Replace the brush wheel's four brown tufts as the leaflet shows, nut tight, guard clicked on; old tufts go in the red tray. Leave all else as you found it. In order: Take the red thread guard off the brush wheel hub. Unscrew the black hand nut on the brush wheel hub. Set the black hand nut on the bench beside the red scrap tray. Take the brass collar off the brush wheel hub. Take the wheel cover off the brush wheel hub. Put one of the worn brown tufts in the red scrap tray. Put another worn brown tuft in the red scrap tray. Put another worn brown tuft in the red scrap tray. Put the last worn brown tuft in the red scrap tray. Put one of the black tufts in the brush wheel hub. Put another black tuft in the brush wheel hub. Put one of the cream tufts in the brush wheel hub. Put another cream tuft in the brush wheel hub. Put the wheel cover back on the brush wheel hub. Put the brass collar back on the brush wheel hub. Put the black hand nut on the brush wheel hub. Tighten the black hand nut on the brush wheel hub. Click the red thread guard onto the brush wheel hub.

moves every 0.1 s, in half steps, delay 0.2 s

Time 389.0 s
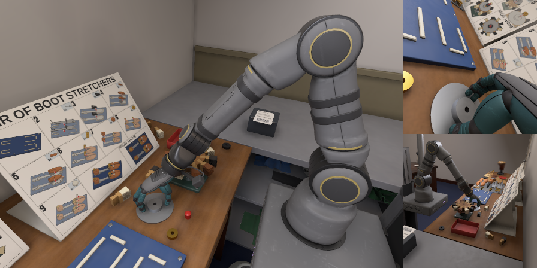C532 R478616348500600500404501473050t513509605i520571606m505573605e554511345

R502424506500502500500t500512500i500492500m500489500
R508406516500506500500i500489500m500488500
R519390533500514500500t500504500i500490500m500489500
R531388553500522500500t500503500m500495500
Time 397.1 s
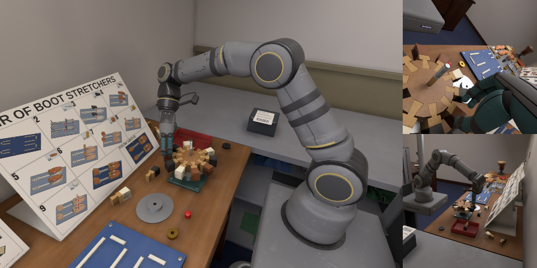C532 R484596381500600500492500400023t512521605i520557605m505557605e541524363

Rt500503500i500494500m500495500
Rt501500500i500494500m500499500
Ri500496500
Rt501508498i500497499m500497499
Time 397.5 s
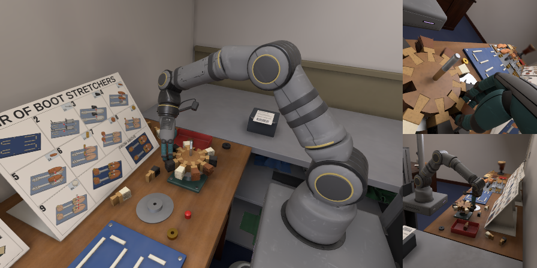C532 R484599381500600501492501400015t512524605i520552606m505553606e541525363

Rt501516495i499495497m500494497
R501498502t501520494i499493497m500492497
R501488502t501518494m500492496
R500476500
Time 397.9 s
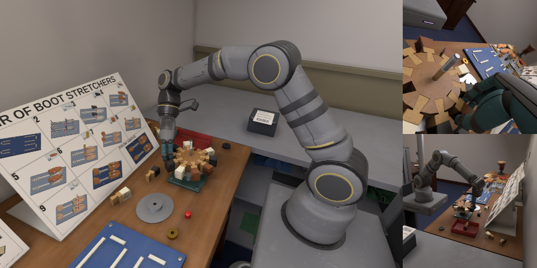C532 R484599381500600501491501400013t513525604i520551605m505552605e541525363

R500466500i498492497m499491496
R500462500t501516495
R501460502500502500500
R503460501500510500500
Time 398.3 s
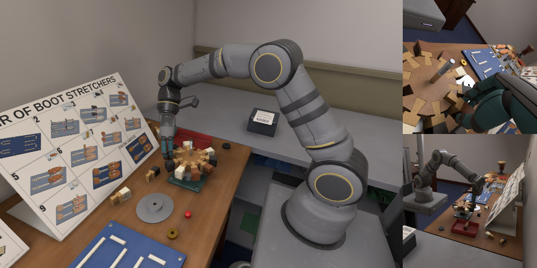C532 R483595381500600501491501400013t513526604i520551605m505552605e542523362

R507462506500534500500
R512464508498560501500
R518472513498584501500
R519478516500598500500
